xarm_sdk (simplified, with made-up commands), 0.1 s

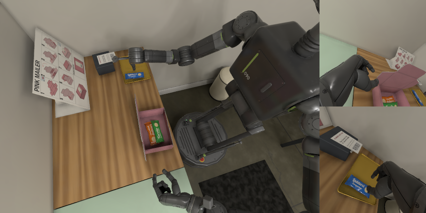R 491 -418 903, 0 -1 -100, -8 -100 1, 14, tips 15 26 124, 15 68 125, 6 43 74, -10 40 66, -22 39 60. L 517 216 1006, 14 -92 -37, -99 -15 0, 13, tips 15 -27 124, 15 -66 126, 7 -44 75, -10 -40 66, -22 -39 60. Base. Camera 561 226 1665, -17 -40 -90, -96 29 6
right.set_servo_cartesian([491.2, -418.1, 902.9, 179.6, -0.1, -4.7])
right.set_gripper_position(125)
right.move_thumb(15.1, 26.4, 123.9)
right.move_index(15.2, 67.7, 125.3)
right.move_middle(6.4, 43.2, 74.2)
right.move_ring(-10.0, 40.3, 66.3)
right.move_little(-21.6, 39.0, 60.0)
left.set_servo_cartesian([517.5, 216.0, 1005.7, -179.5, -68.2, -82.0])
left.set_gripper_position(111)
left.move_thumb(15.0, -27.4, 124.5)
left.move_index(15.3, -66.2, 125.6)
left.move_middle(6.5, -43.7, 74.7)
left.move_ring(-9.8, -40.3, 66.0)
left.move_little(-21.6, -39.1, 59.8)
base.move(0.0, 0.0, 0.0)

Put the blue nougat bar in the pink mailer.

right.set_servo_cartesian([491.7, -417.4, 892.2, 180.1, -0.1, -5.2])
right.set_gripper_position(174)
right.move_thumb(15.1, 22.9, 123.9)
right.move_index(15.2, 71.4, 125.3)
right.move_middle(6.3, 44.0, 74.6)
right.move_ring(-9.9, 40.3, 66.8)
right.move_little(-21.4, 39.0, 60.0)
left.set_servo_cartesian([517.5, 215.8, 1005.7, -179.5, -68.2, -82.1])
left.set_gripper_position(113)
left.move_thumb(15.1, -27.1, 124.5)
left.move_index(15.2, -66.5, 125.7)
left.move_middle(6.5, -43.6, 74.8)
left.move_ring(-9.8, -40.0, 66.7)
left.move_little(-20.6, -39.1, 59.3)
